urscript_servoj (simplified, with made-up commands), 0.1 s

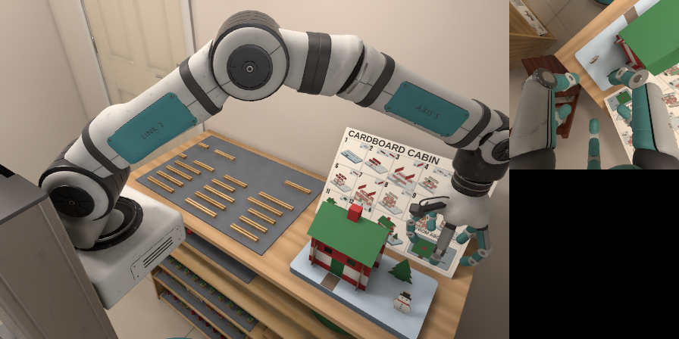R joints 57 47 67 0 65 -52, 430 -562 1052, 1 0 -100, 100 -8 1, 81, tips 0 -49 147, 46 -15 147, 29 39 147, -29 39 147, -46 -15 147. Torso joints 760. Base. Camera -161 -499 1577, 67 45 -59, 55 -84 -1
servoj([0.9904, 0.8282, 1.1693, 0.0060, 1.1401, -0.9097])
rq_move(124)
set_thumb([0.000, -0.049, 0.147])
set_index([0.046, -0.015, 0.147])
set_middle([0.029, 0.039, 0.147])
set_ring([-0.029, 0.039, 0.147])
set_little([-0.046, -0.015, 0.147])
set_torso([0.760])
set_base([0.000, 0.000, 0.0000])

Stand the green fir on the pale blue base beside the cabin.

halt
